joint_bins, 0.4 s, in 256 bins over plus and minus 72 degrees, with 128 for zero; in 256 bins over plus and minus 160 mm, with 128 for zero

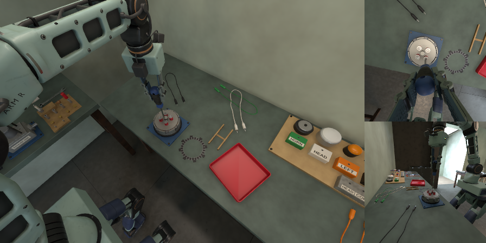R joints 11 21 30 81 -10 81 -10, 519 99 259, 0 1 -100, 49 -87 -1, 31. Torso joints 302. Base. Camera 316 -253 689, 35 41 -84, 66 -75 -9

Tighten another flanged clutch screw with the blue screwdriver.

138 131 142 128 123 129 40 42 128 128 128 128
